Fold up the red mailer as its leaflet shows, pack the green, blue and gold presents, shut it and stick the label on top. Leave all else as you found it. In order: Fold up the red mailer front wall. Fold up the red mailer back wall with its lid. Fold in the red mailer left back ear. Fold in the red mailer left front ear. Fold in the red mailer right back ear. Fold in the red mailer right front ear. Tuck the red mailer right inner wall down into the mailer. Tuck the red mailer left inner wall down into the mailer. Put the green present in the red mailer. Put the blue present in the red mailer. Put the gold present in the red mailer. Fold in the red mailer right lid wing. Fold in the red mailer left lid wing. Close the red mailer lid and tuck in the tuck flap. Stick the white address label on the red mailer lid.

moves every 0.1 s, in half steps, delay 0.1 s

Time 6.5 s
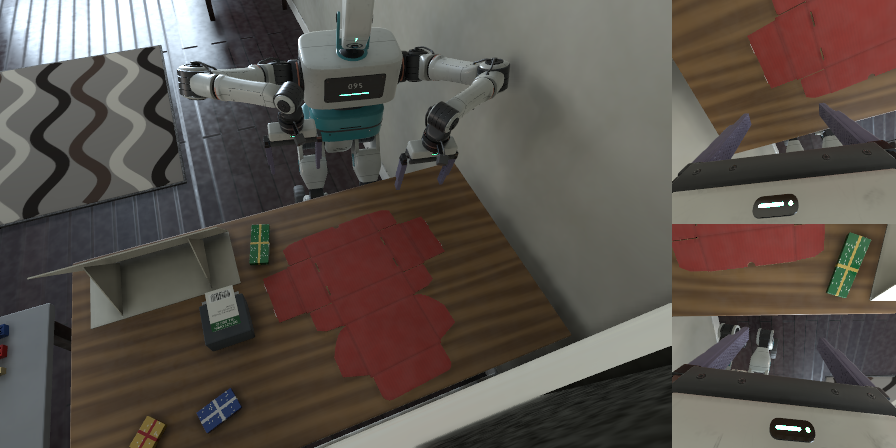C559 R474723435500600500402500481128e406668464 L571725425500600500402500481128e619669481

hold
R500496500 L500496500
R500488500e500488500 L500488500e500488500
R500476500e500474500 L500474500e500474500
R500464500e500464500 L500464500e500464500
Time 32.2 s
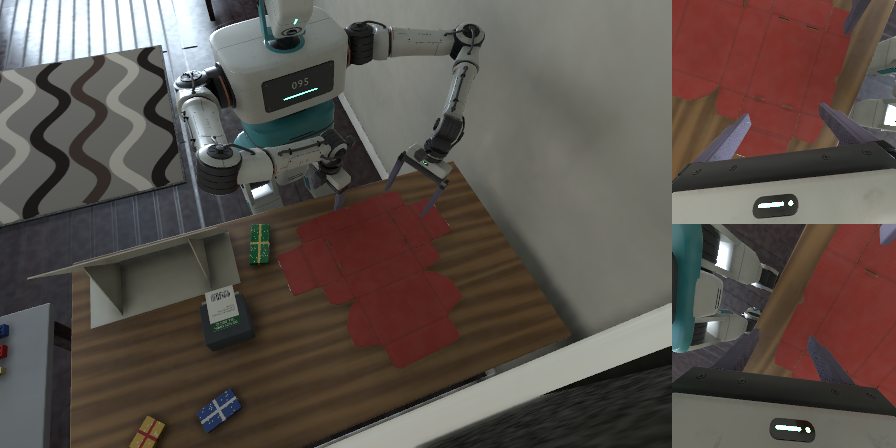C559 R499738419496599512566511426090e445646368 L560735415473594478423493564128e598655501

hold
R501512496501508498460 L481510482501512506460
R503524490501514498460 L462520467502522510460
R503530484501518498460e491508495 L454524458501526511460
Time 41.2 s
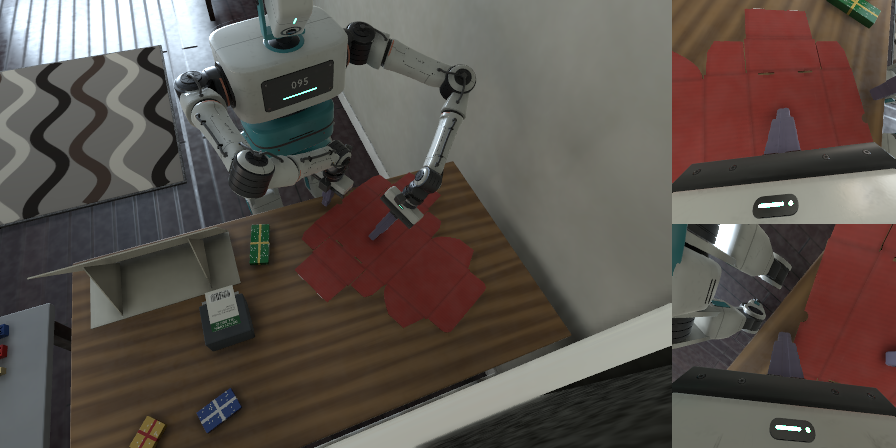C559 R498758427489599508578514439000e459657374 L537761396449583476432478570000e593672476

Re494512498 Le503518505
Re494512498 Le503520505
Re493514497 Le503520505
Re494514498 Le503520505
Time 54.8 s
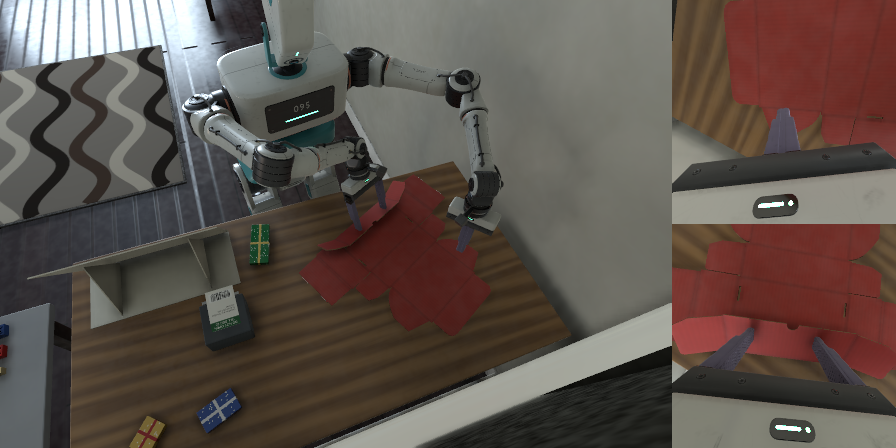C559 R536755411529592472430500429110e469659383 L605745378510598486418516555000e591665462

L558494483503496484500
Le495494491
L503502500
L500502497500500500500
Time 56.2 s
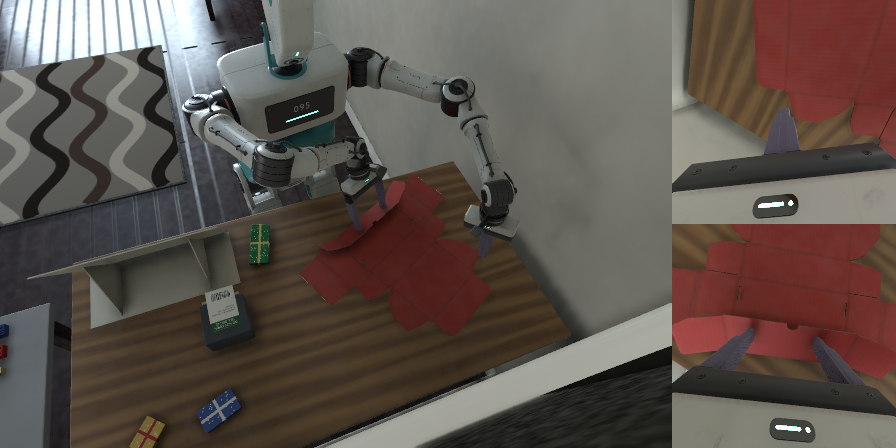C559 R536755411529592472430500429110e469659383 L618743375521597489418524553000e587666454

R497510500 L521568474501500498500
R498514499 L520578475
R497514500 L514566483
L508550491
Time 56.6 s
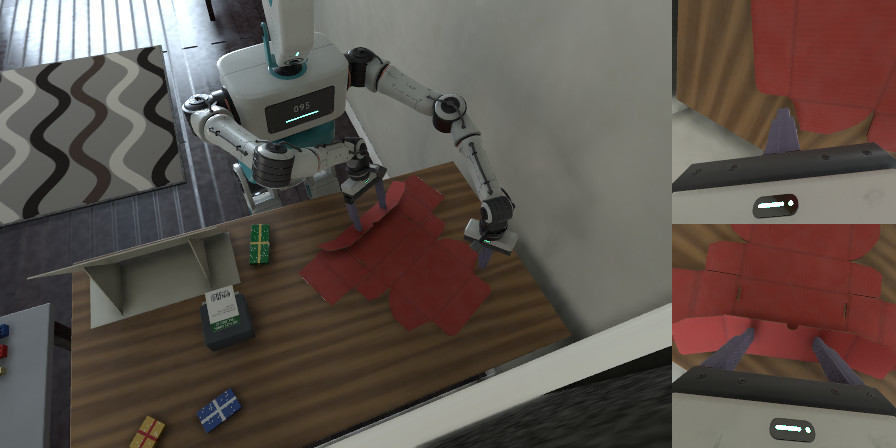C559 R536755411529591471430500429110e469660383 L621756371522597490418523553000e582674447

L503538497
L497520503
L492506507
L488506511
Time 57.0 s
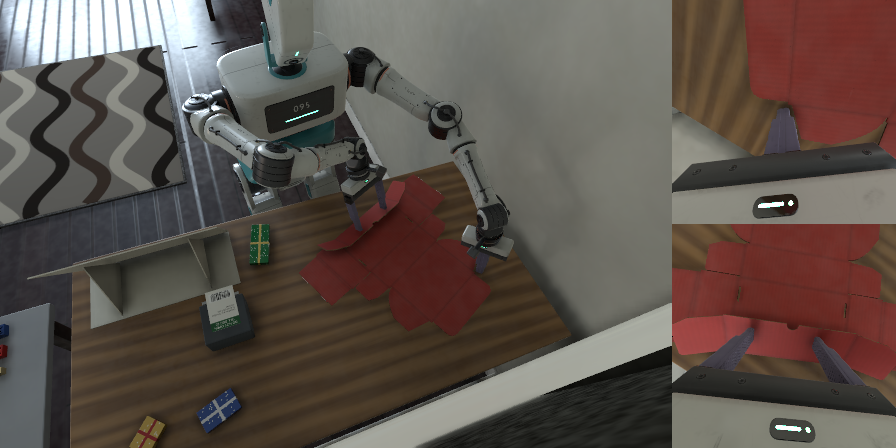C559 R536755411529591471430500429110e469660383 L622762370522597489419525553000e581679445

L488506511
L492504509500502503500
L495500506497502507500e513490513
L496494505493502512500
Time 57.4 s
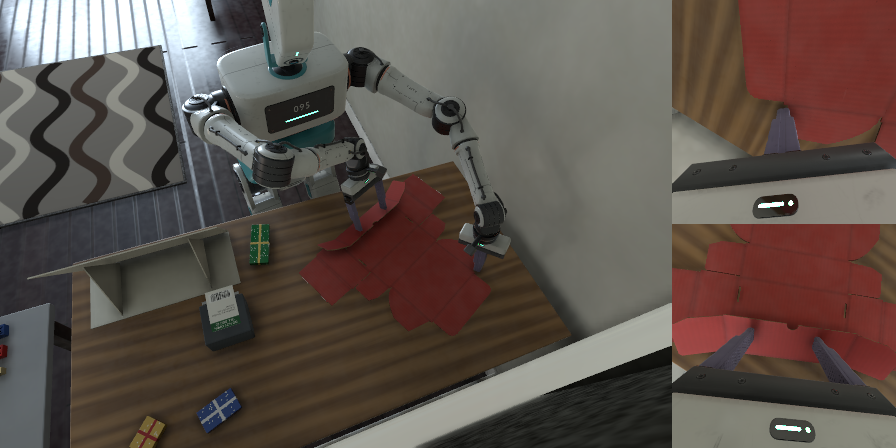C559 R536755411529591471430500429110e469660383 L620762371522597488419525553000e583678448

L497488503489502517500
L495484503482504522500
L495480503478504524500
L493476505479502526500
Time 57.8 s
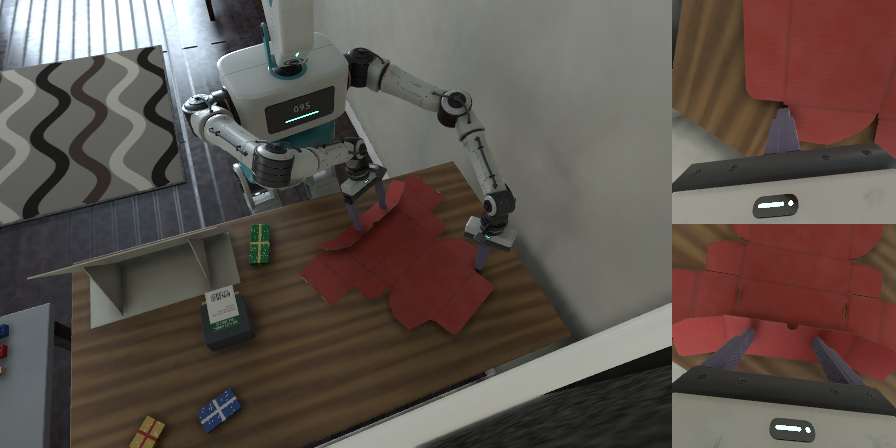C559 R536755411529591471430500428110e469660383 L620759372509597476417521552000e588677455

L493474505479498529500
L492474507480494531500
L491474508483492530500
L489474507485492531500
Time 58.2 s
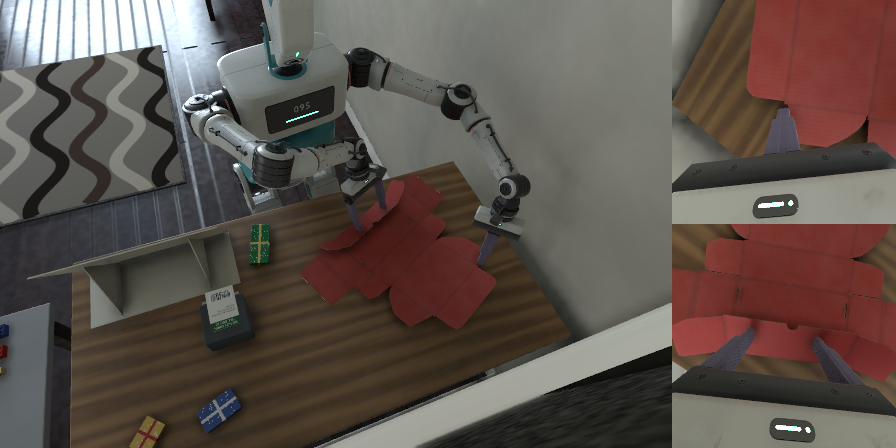C559 R536755411529591472430500428110e469660383 L620754373491591460412512546000e593679465

L488474508486492533500
L487472510495488532500
L484470513503484531500
L481468513510482529500e498484499
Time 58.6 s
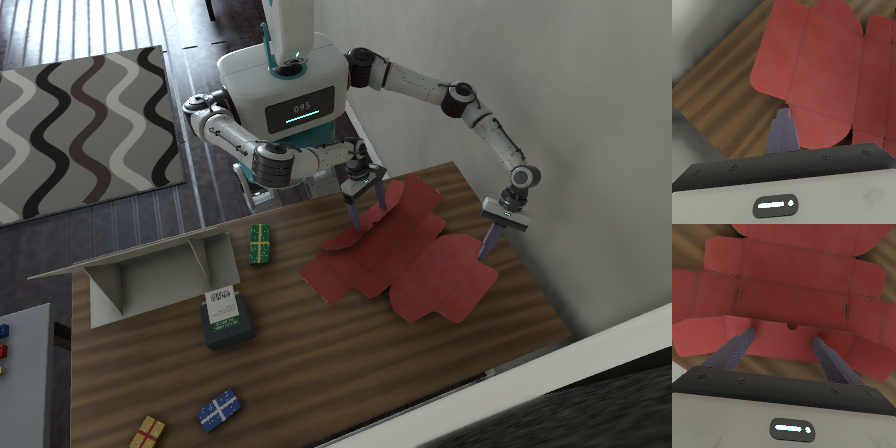C559 R536755411529591472430500428110e469660383 L618747374476584451407495537000e595681470

L479464516514484527500
L472454521516494521500
L466444529517506517500
L460436534516514513500
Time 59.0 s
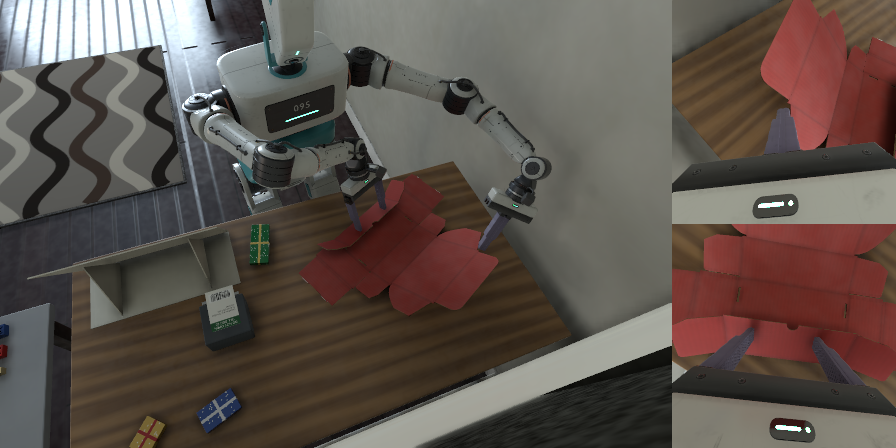C559 R536755411529591472430500428110e469660383 L614738378466583456407477528000e595677469

L457434537512516510500
L456436542511516509500
L454442545511514509500e506466528
L451448548511508509500e510472539
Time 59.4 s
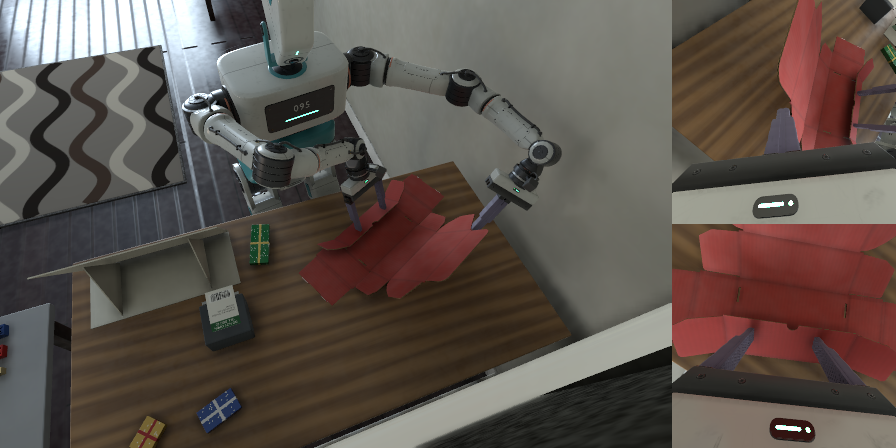C559 R536755411529591472430500428110e469660383 L605724386457584468412468535000e595671471

L448454551511504509500e512482546
L449462554512500510500e511488550
L450468552511498512500e509490549
L468482533
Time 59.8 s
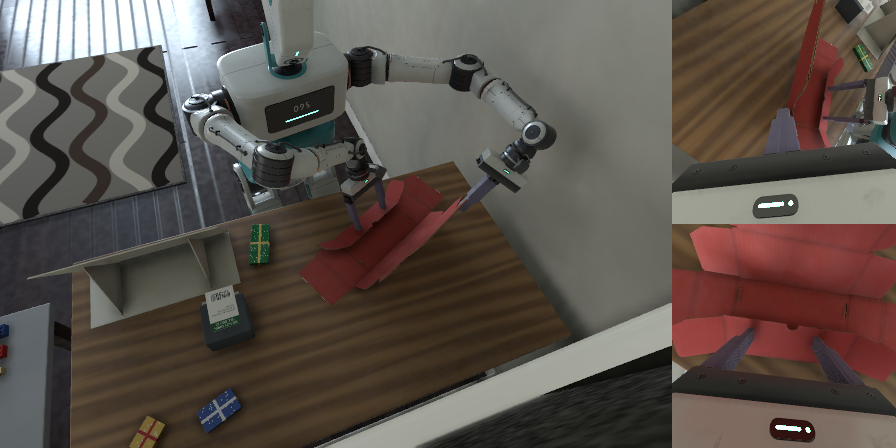C559 R536755411529591472430500428110e469660383 L594715397451584476415460533000e598666481

hold
hold
hold
L485524503509488505500
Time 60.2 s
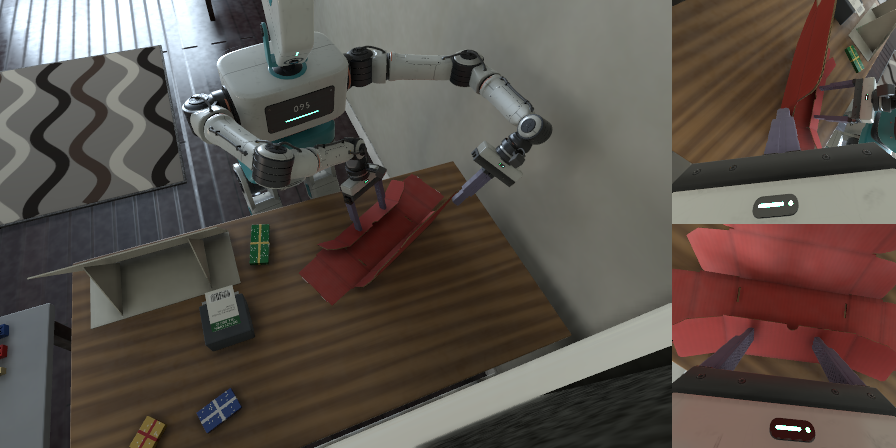C559 R536755411529591472430500428110e469660383 L591713400449583477416458533000e598666485

L471546507518474507500
L471562507519468508500
L476566504517468508500
L479572504513470506500
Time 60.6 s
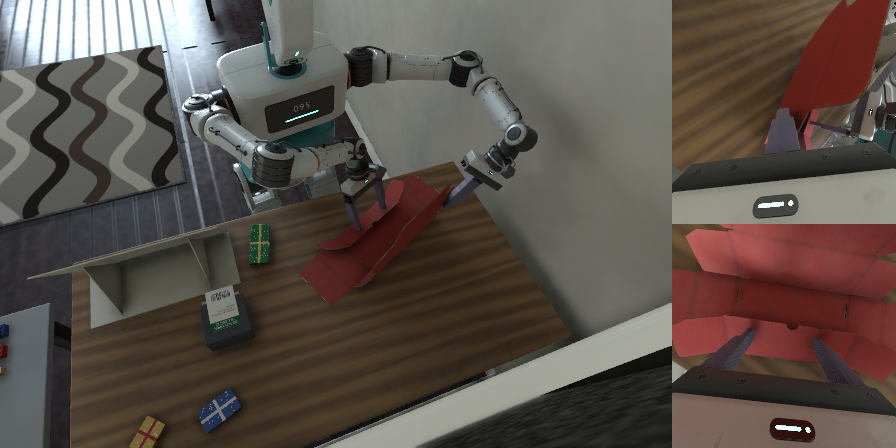C559 R536755411529591472430500428110e469660383 L586723401450583476414451511000e599668488

L478574505513472503500
L473572514512470502500e502510532
L466566524509468502500
L451550535504478498500
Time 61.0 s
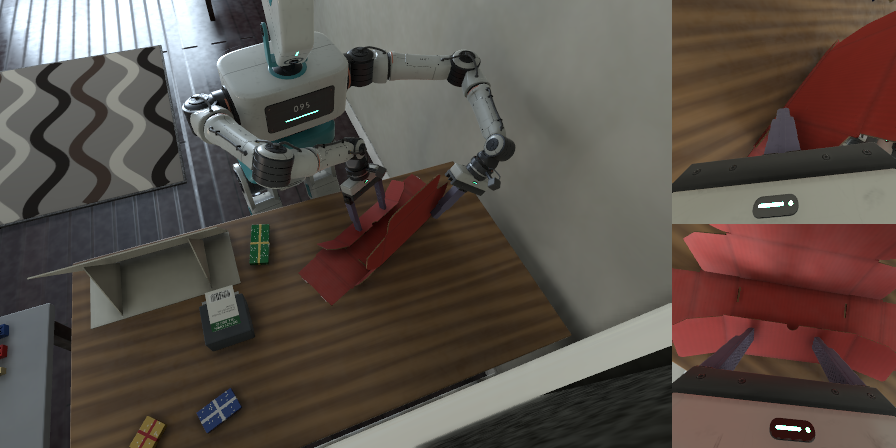C559 R536755411529591471430500429110e469660383 L581737403454584472415449487000e599672494

L441538545501488493500
R500512503 L442540543498494493500
R500514503 L451550532498498496500
L470542525498500496500
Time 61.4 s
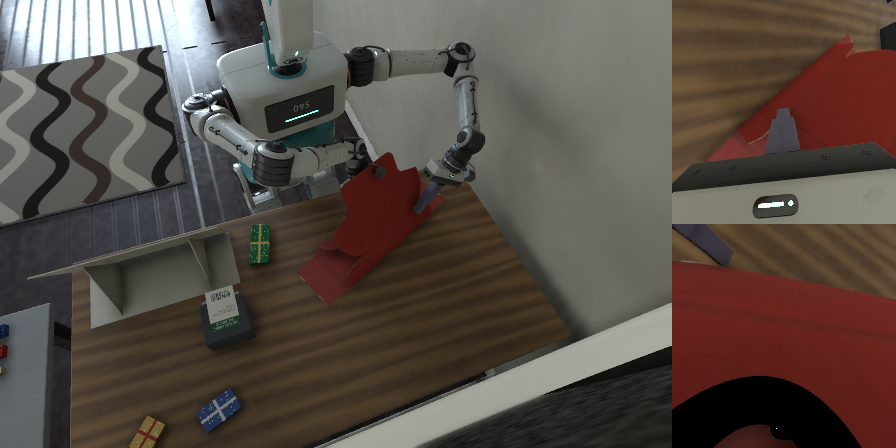C559 R536756411529591471430499429110e469660383 L570744412459585467415452479000e599673507

R499514504 L482532519
L490526512500500500500
R497516503 L495522509
L494520511
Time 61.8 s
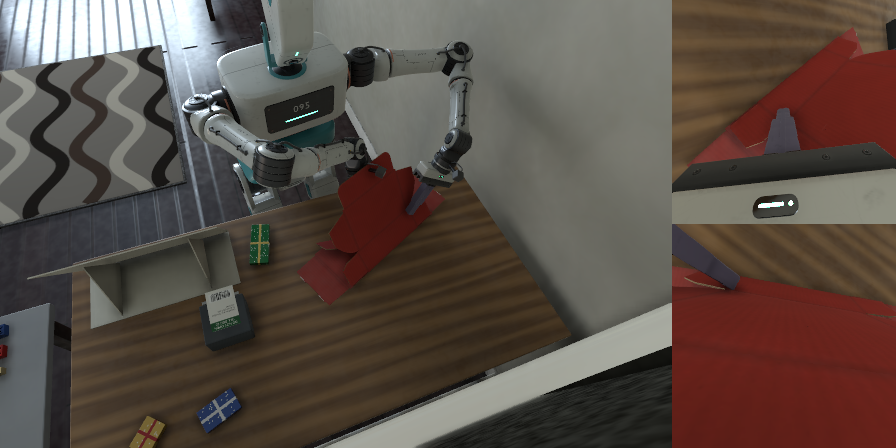C559 R536756410529591470430499429110e470660383 L567749414462585465415453479000e598675510

L493520512
L493522512
L491526514
L490528515
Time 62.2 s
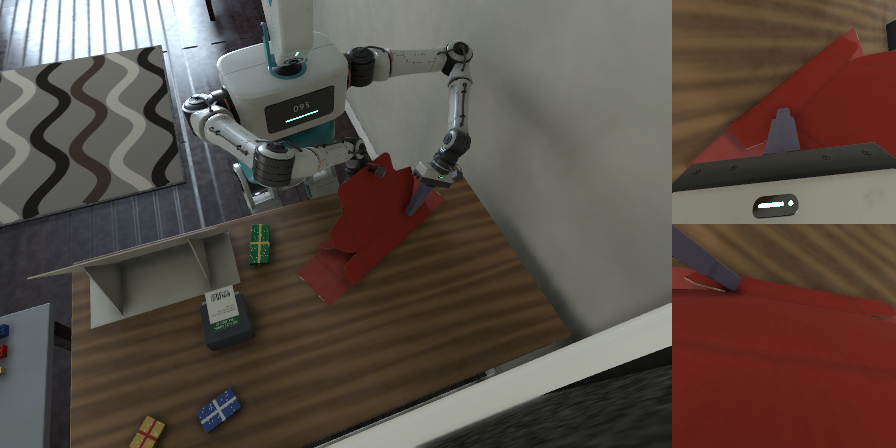C559 R536756410529591470430499429110e470660383 L567750414462585463415453479000e598675511

L490528515
L493526512
L493524512
R502512491 L491524514
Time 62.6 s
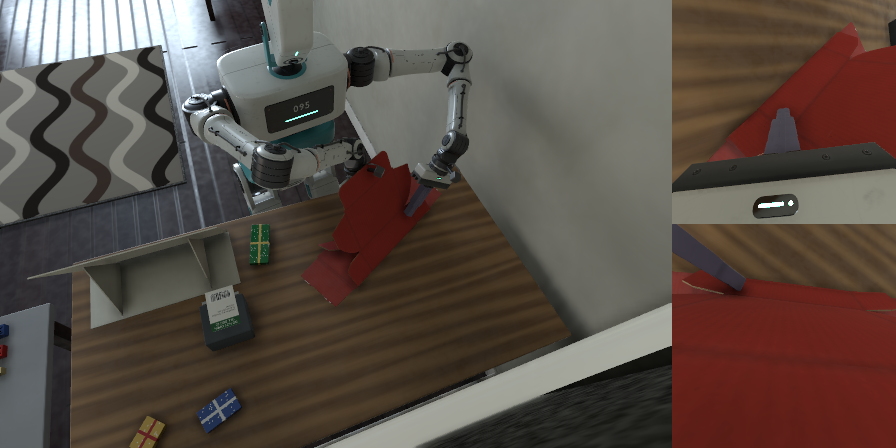C559 R536756412531591473431501427110e469660383 L566752414462585463415453479000e598676511

hold
hold
hold
hold
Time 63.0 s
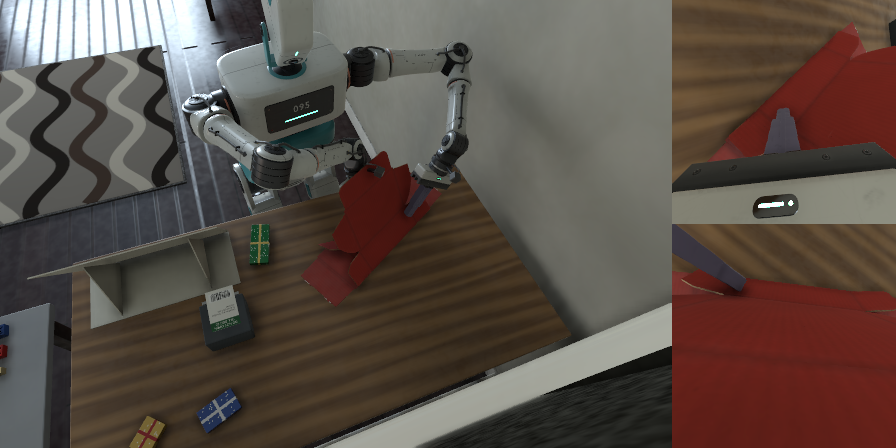C559 R536756412530591473431501427110e469660383 L566752414462585463414453479000e598676511

hold
hold
hold
hold
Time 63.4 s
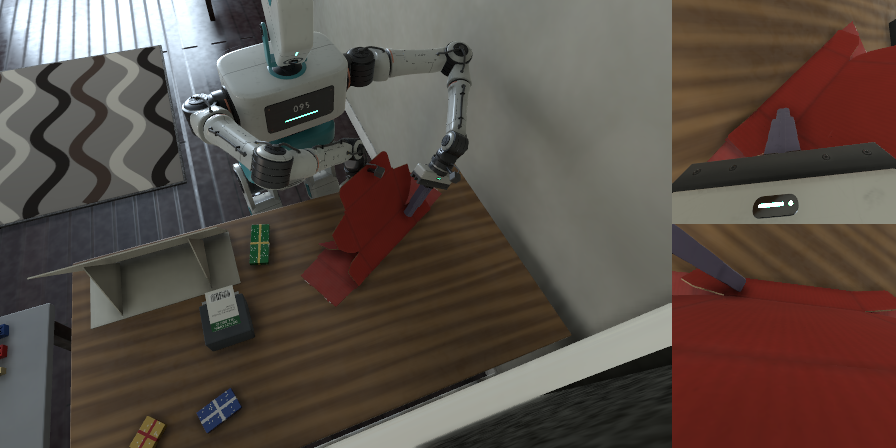C559 R536756412530591473431501427110e469660383 L566752414462585463414453479000e598676511

hold
hold
hold
hold
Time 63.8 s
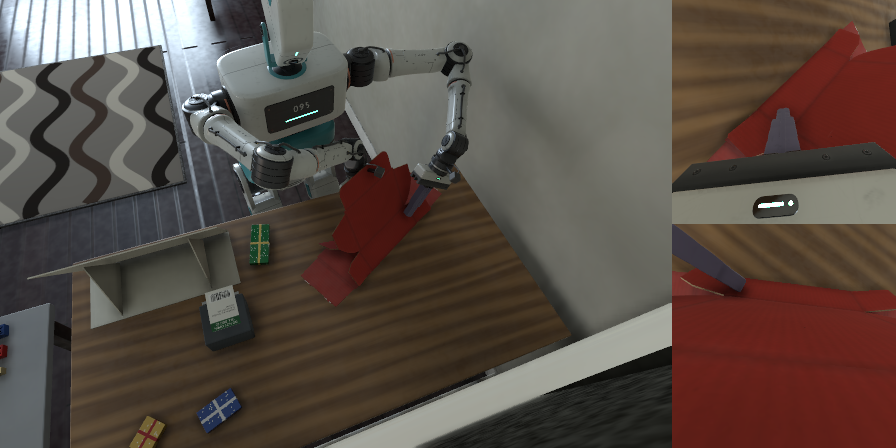C559 R536756412530591473431501427110e469660383 L566753414462585463414453479000e598676511

hold
hold
hold
hold
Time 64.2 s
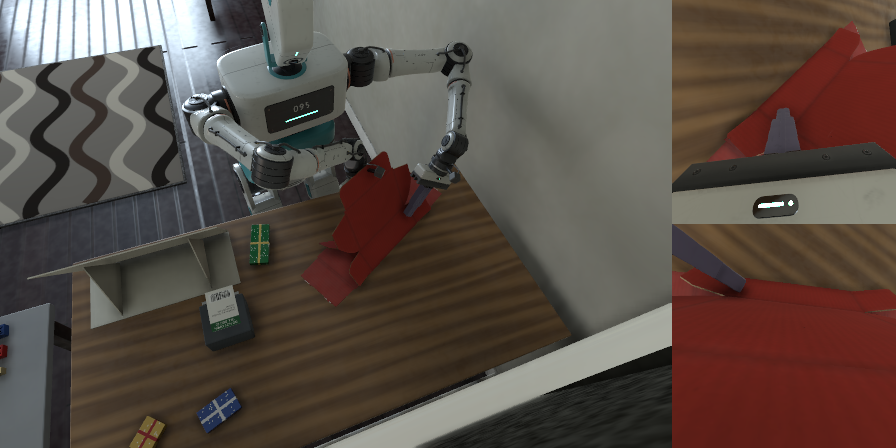C559 R536756412530591473431501427110e469660383 L566753414462585464414453479000e598676511

hold
R500510490
R499510489 L492518509 B500500502
R497510487 L492518507506504502500 B499500505
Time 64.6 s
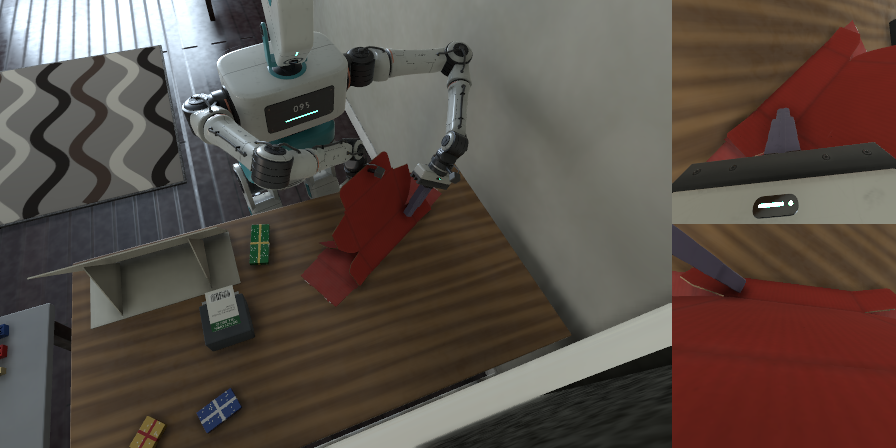C559 R536756412530591473431501427110e469660382 L566753414462585464415453479000e598676511

R499510486499506504500 L491518505 B499500507
R499510486 L491518505507506501500 B499500509
R497510485501506506500 L490518502 B499500512
R495510483499508504500 L490518500507506501500 B498500514
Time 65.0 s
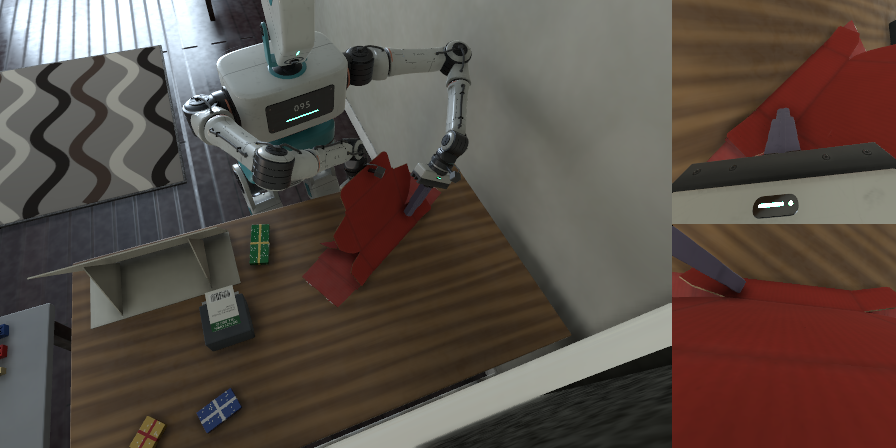C559 R536756412531591473432501427110e470660382 L566753415462585463415452478000e598676512

R495510481499508504500 L488518493504508501500 B498500516
R492510478498508506500 L484518487504510501500 B497500517
R490510477498510506500 L486518486e506496461 B497500519
R489510476499510504500 L484518485507508501500 B497500520
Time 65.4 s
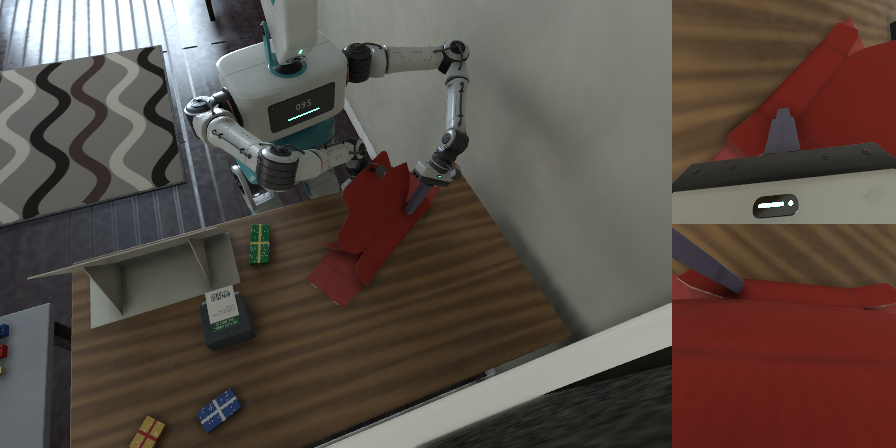C559 R537756413531591473433501426109e472660382 L567753417462585463415452477000e596676514

R489510473501510506500 L482518481506510499500 B498500521
R487510472501510506500 L480518476504512501500 B497500522
R487508469499512504500 L482516475504512501500 B497500523
R487508472499512504500e494496495 L483516476506512499500 B497500523
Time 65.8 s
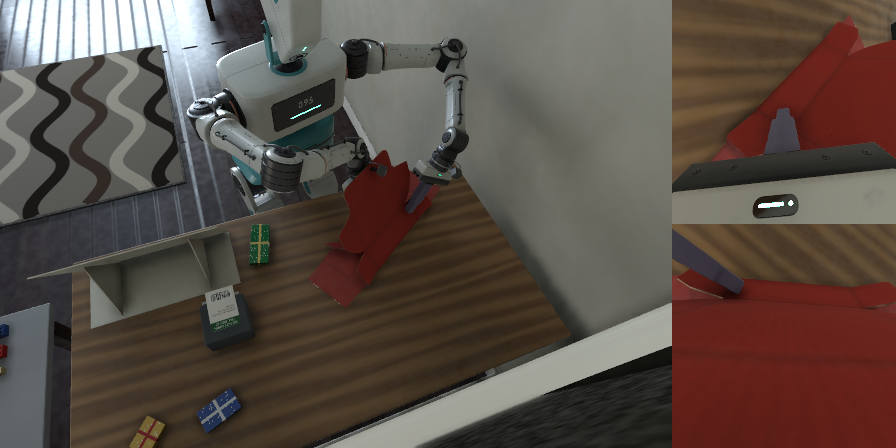C559 R538756414531592474433501425109e475660380 L568753418462585463416452476000e595675516

R485508467499512504500 L480516474506512499500 B497500523
R485508467499512504500 L480518471504510501500 B497500523
R485508467499512504500 L480518471504510501500 B497500523
R485508467499512504500 L480518474504512501500 B497500522
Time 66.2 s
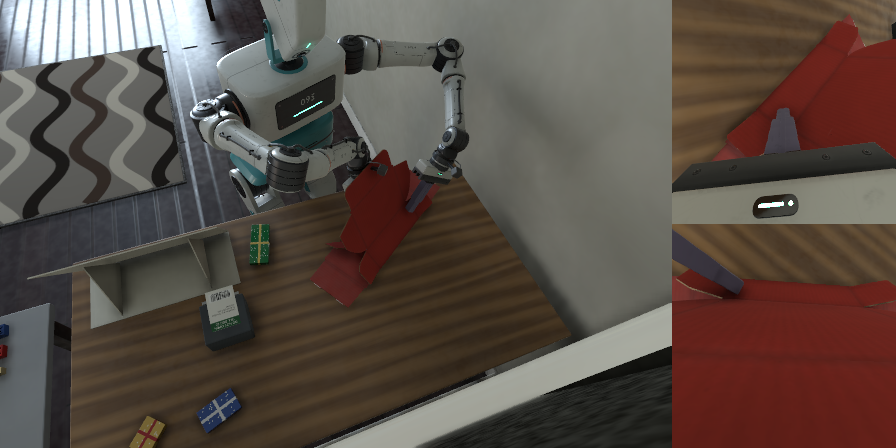C559 R538756414531591474433501425109e478659380 L568753419463585462416452476000e592676516

R485508467499512504500 L480518474506512499500 B497500521
R485508470499510504500 L480518474506512499500 B497500520
R485508470499510504500 L482516475506510499500e499500450 B498500519
R485508470499512504500e494496495 L480516476504510501500e501500457 B498500517
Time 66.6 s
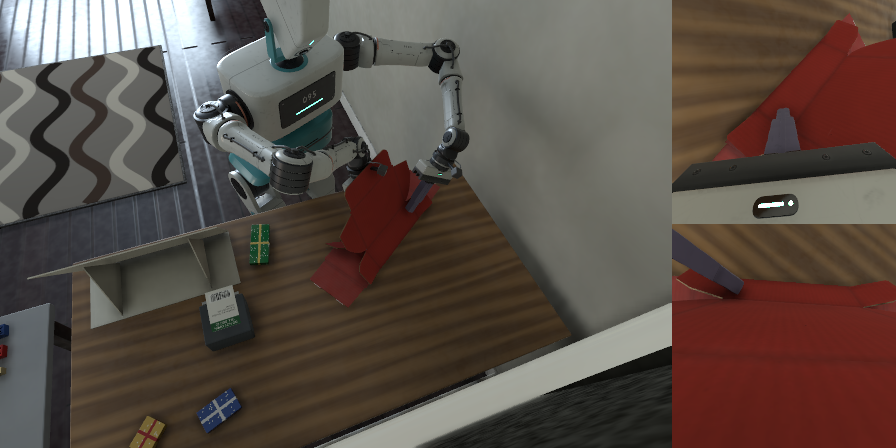C559 R538756414531591474434501425109e480658378 L568753419462585463415452476000e590677516

R487508472499512504500 L480516476503510500500 B498500515
R487508472499510504500 L482516478503510500500 B498500513
R486508473499510504500 L481516479504508501500 B499499511
R487508474498510506500 L481516479504508501500 B499499509
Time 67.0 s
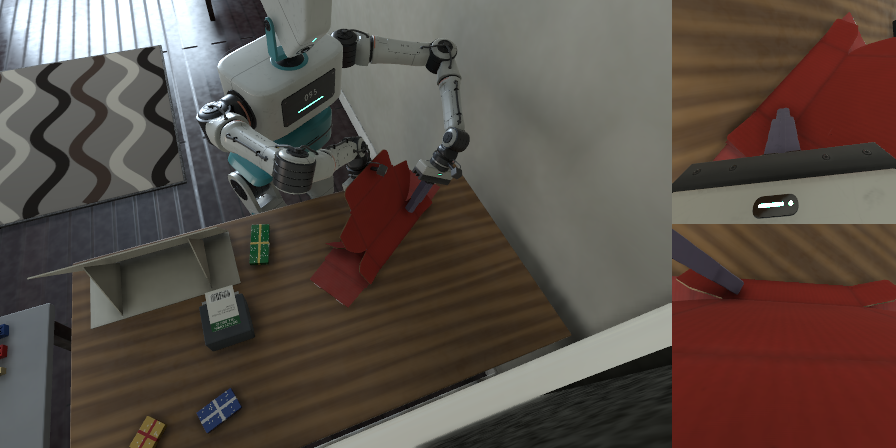C559 R538756414531591474433502426110e482657377 L568753419462585464415453477000e587677515

R489510478498508506500 L481518482 B499500507
R493510484499508504500 L484518487502506501500 B499500504
R491510485 L485516490
R491508485 L485516490502504501500
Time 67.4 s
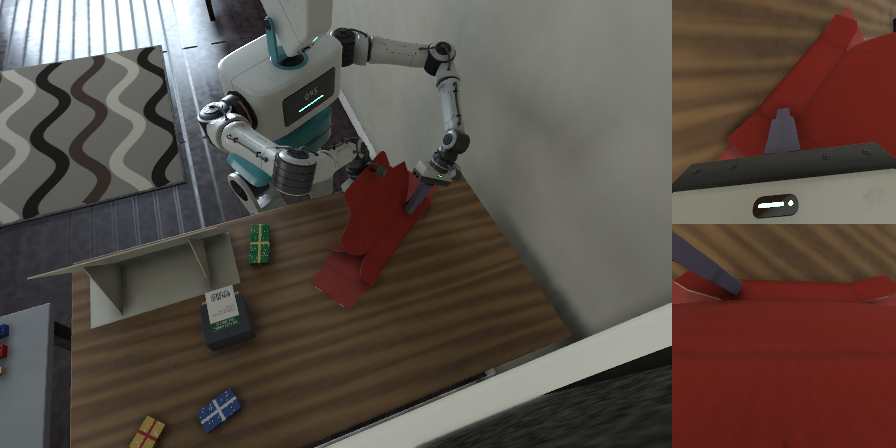C559 R537756413531591473432501427110e482657376 L567753417462586465415453478000e586677513

R493508489 L488516493502504501500
R498508493498506506500
hold
R499510494499504504500
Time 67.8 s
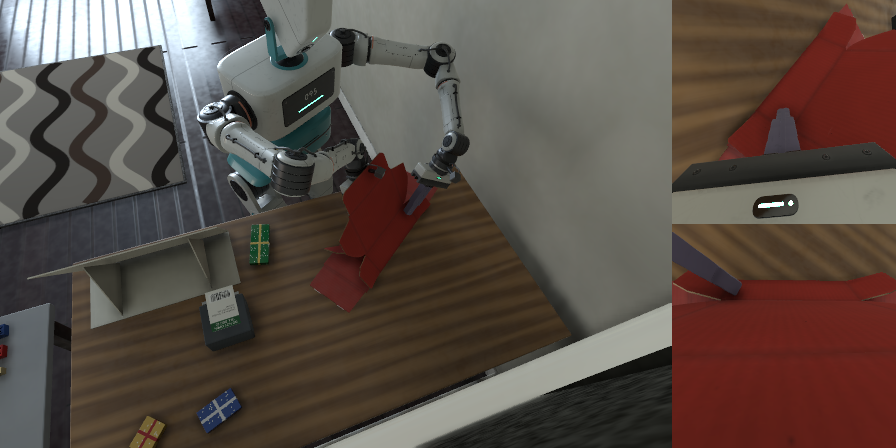C559 R536756412530591473431501428110e481657375 L566753416461586466415453479000e586677512

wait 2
R498508493 L490516497
R495508491 L488516496 B501500503
R492510491 L484516495500504500500 B502500508
R488510493499506504500 L481516495 B503500512
R487508494 L481518495502504501500 B504500515
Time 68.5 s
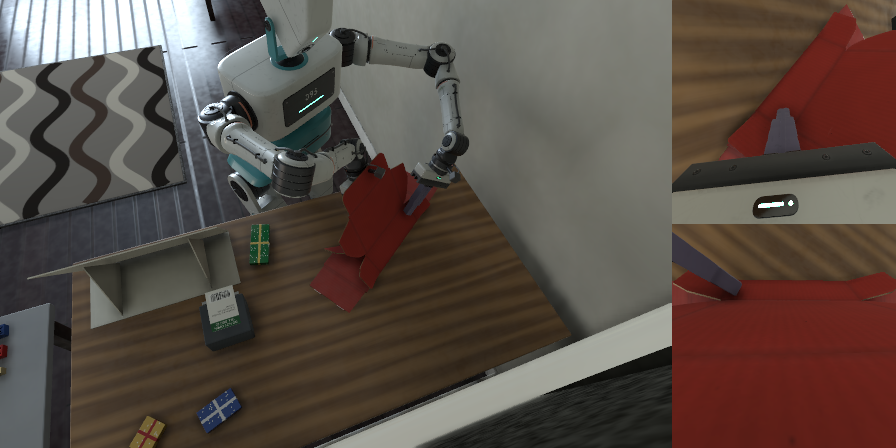C559 R536756412530591473431501427109e482657375 L566753416462586465415453478000e586677512

R487508494501506506500 L480518496503506503500 B504500518
R485508496501506506500 L480518496504508501500 B504500520
R481508492499508504500 L477516494503508500500 B505501520
R480508489499508504500 L475516493503508500500 B505501519
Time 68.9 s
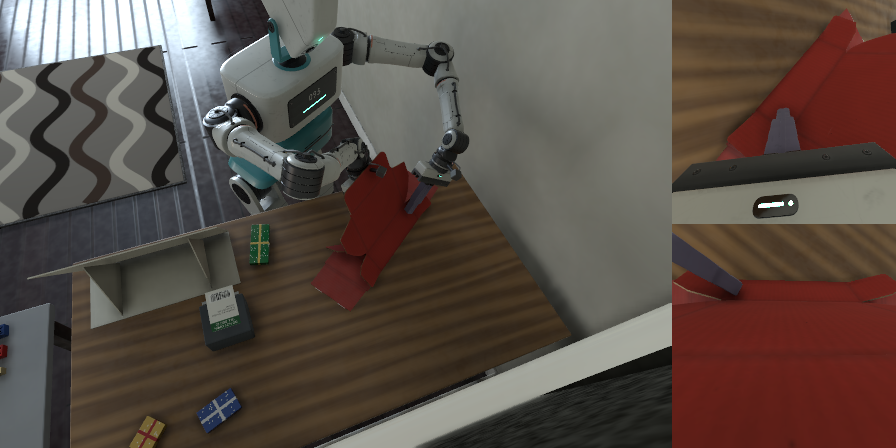C559 R537756413530591473432501427109e487657373 L567753418462585464415452477000e585678514

R480508486501508506500 L476516488504508501500 B504500517
R481508485501508506500 L477518487504508501500 B503500513
R484508485499506504500 L480518486503508500500 B502500509
R487508484499506504500 L482518488503508500500
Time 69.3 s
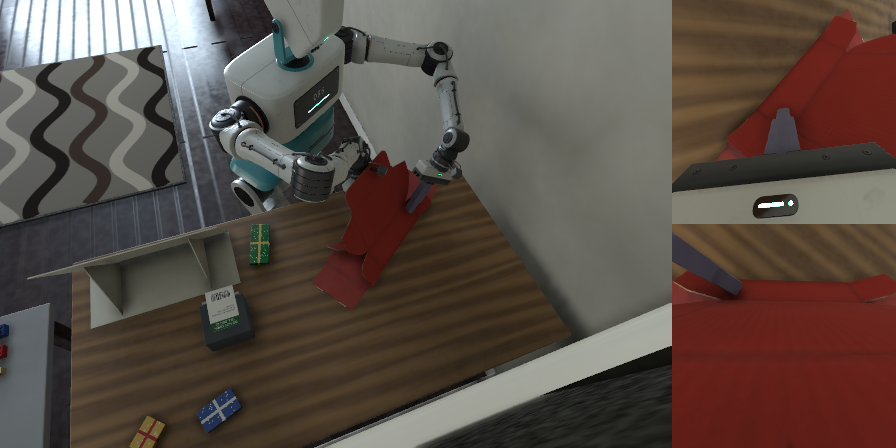C559 R538756414530592474433501426110e492657372 L568753419462585464416452476000e584679515

R488508483499506504500 L483516486503506500500
R490510484499506504500 L483516486
R493508489 L488516490502504501500
hold
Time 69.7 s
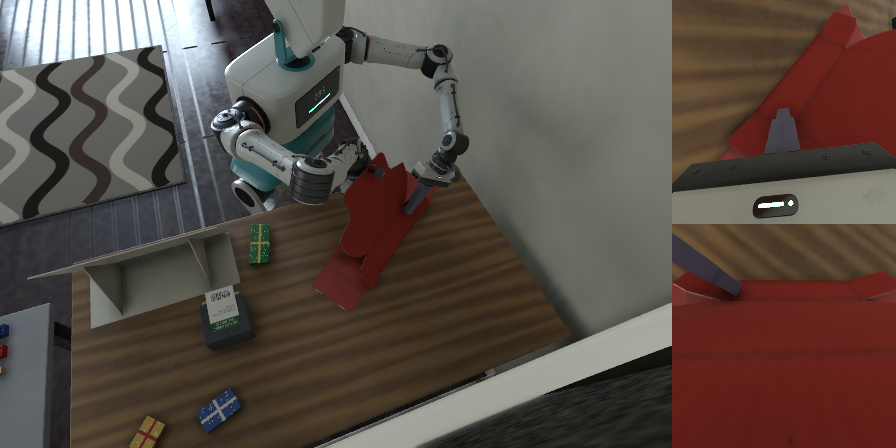C559 R536757412531591473431502427110e491657370 L566753417462586466415453478000e584679512

hold
hold
R499510494 L493518499
Re511500506 Le498502496
Re513496506 Le498496493
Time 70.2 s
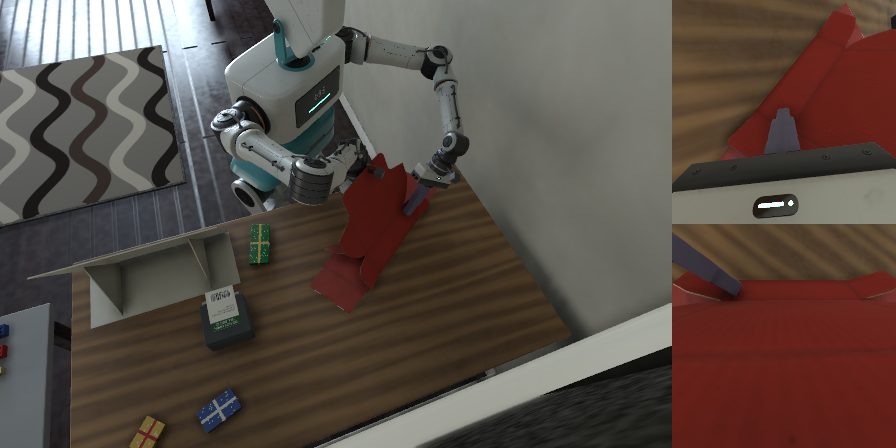C559 R536756412530591473431502428110e491657370 L566753416461585466415452479000e584679512

Re515496507 Le496492492
Re515496507 Le496492492
Re514494509 Le496490492
Re512494507 Le496492492
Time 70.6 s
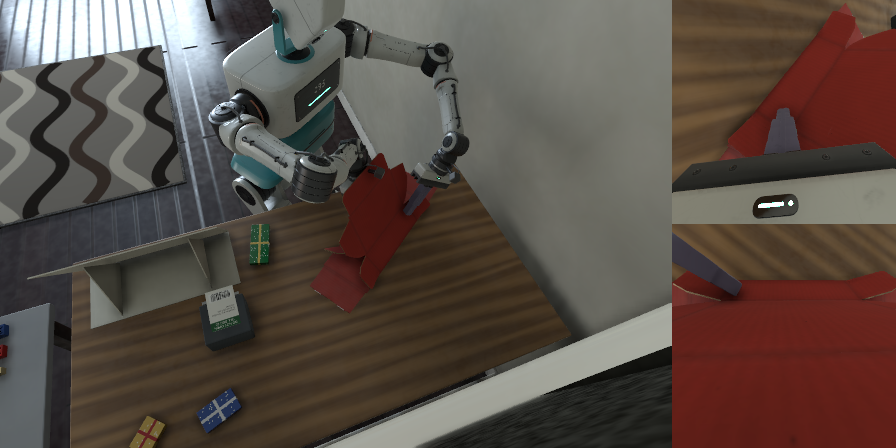C559 R536756412530591473431501428110e493655370 L566753416461585466415452479000e583676511

R499508494e511496506 L493516499e496496492
Re509496508
hold
hold
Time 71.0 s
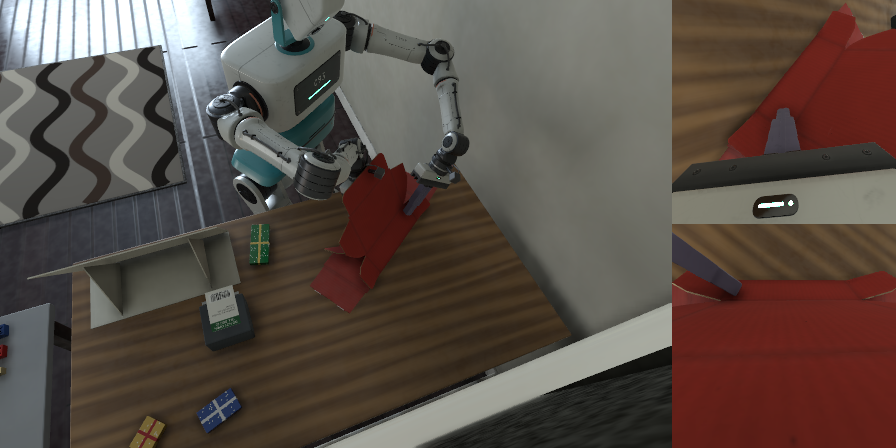C559 R536756411530591473431501428110e494653371 L566753416461585466415452479000e583674510

R496490502502500510500 L500496497505490509500
R492474507507494513500 L507480495511478519500
R491472511510492513500 L512476494511474522500
R487476516510492513500 L516478493510474523500
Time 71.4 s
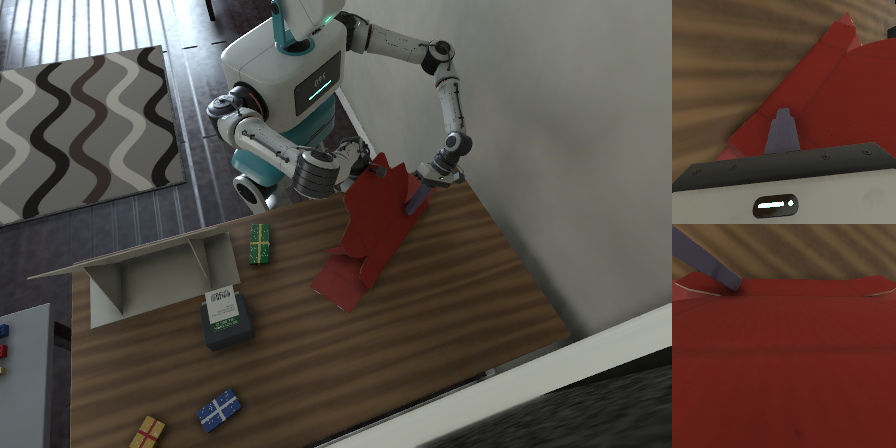C559 R535754412527593476433500426110e493650370 L567751415458584466420448470000e583674510

R485482519510490513500 L525484492511474524500
R486486520510490513500 L525488492512474523500
R484490520510490513500 L523492490511474522500
R482490522510490513500 L526492490511474522500
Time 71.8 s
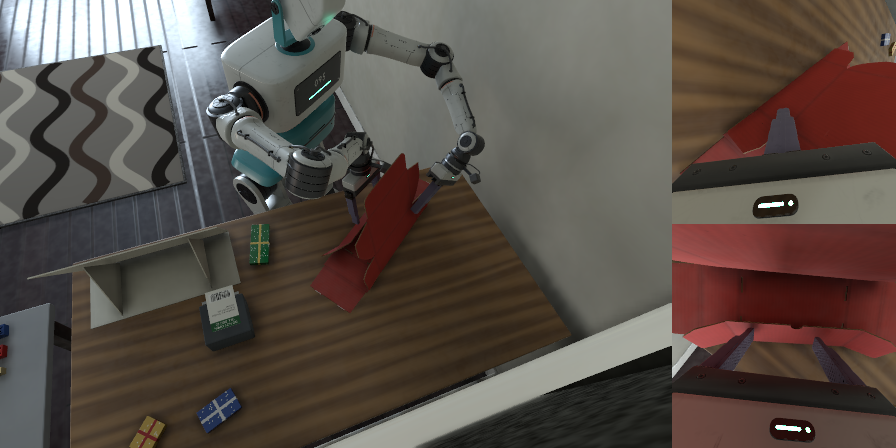C559 R532749416519597485438500421110e490647368 L571747414450579463439438451000e582675508

R478494521511492514500 L530490485513476526500
R473490517511496514500 L534484484511480524500
R465462502 L548480501502480510500e502492504
R458434479 L562476522493482492500e517480549
